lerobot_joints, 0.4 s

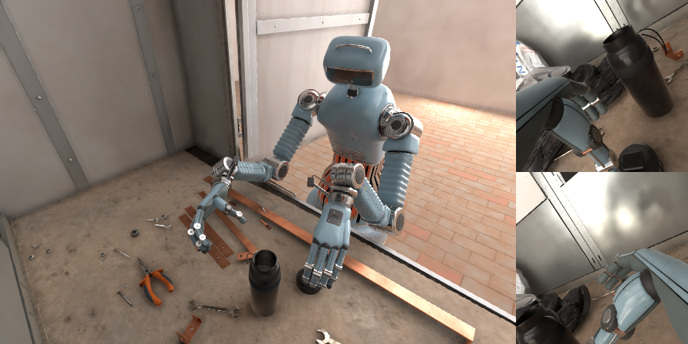R joints 73 12 16 80 51 -57 30, 845 -1 158, -2 94 -33, 100 4 5, 108, tips 16 26 127, 25 151 127, 7 152 128, -11 152 123, -28 154 105. L joints 62 26 2 119 -1 -103 35, 723 209 103, 7 -6 -100, -93 -36 -5, 96, tips 16 -33 127, 25 -145 128, 6 -145 127, -11 -146 122, -28 -149 106. Torso joints 20. Camera 1116 396 668, -59 -58 -56, -70 72 -1
{"right_j1.pos": 73.3, "right_j2.pos": 12.0, "right_j3.pos": 16.1, "right_j4.pos": 79.8, "right_j5.pos": 51.4, "right_j6.pos": -57.1, "right_j7.pos": 29.9, "right_grip.pos": 100, "right_thumb_x.pos": 16.5, "right_thumb_y.pos": 26.4, "right_thumb_z.pos": 126.6, "right_index_x.pos": 25.1, "right_index_y.pos": 150.9, "right_index_z.pos": 127.5, "right_middle_x.pos": 6.7, "right_middle_y.pos": 151.6, "right_middle_z.pos": 127.5, "right_ring_x.pos": -11.2, "right_ring_y.pos": 152.2, "right_ring_z.pos": 122.8, "right_little_x.pos": -27.9, "right_little_y.pos": 154.1, "right_little_z.pos": 104.6, "left_j1.pos": 62.3, "left_j2.pos": 26.1, "left_j3.pos": 1.7, "left_j4.pos": 118.8, "left_j5.pos": -1.5, "left_j6.pos": -102.8, "left_j7.pos": 34.6, "left_grip.pos": 89, "left_thumb_x.pos": 16.4, "left_thumb_y.pos": -32.8, "left_thumb_z.pos": 126.8, "left_index_x.pos": 24.8, "left_index_y.pos": -145.2, "left_index_z.pos": 127.6, "left_middle_x.pos": 6.4, "left_middle_y.pos": -145.2, "left_middle_z.pos": 127.2, "left_ring_x.pos": -11.3, "left_ring_y.pos": -146.3, "left_ring_z.pos": 122.4, "left_little_x.pos": -27.7, "left_little_y.pos": -148.7, "left_little_z.pos": 106.5, "t1.pos": 19.8}

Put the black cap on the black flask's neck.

{"right_j1.pos": 71.4, "right_j2.pos": 11.8, "right_j3.pos": 15.1, "right_j4.pos": 79.7, "right_j5.pos": 53.3, "right_j6.pos": -53.7, "right_j7.pos": 34.4, "right_grip.pos": 100, "right_thumb_x.pos": 16.3, "right_thumb_y.pos": 26.6, "right_thumb_z.pos": 126.5, "right_index_x.pos": 25.1, "right_index_y.pos": 150.9, "right_index_z.pos": 127.4, "right_middle_x.pos": 6.6, "right_middle_y.pos": 151.4, "right_middle_z.pos": 127.6, "right_ring_x.pos": -11.2, "right_ring_y.pos": 152.0, "right_ring_z.pos": 122.8, "right_little_x.pos": -27.9, "right_little_y.pos": 154.1, "right_little_z.pos": 104.6, "left_j1.pos": 61.5, "left_j2.pos": 25.9, "left_j3.pos": -1.4, "left_j4.pos": 117.4, "left_j5.pos": -1.4, "left_j6.pos": -103.4, "left_j7.pos": 32.7, "left_grip.pos": 89, "left_thumb_x.pos": 16.4, "left_thumb_y.pos": -33.2, "left_thumb_z.pos": 127.6, "left_index_x.pos": 24.7, "left_index_y.pos": -145.2, "left_index_z.pos": 127.2, "left_middle_x.pos": 6.5, "left_middle_y.pos": -145.5, "left_middle_z.pos": 127.2, "left_ring_x.pos": -11.3, "left_ring_y.pos": -146.1, "left_ring_z.pos": 122.4, "left_little_x.pos": -27.8, "left_little_y.pos": -148.9, "left_little_z.pos": 106.6, "t1.pos": 20.5}
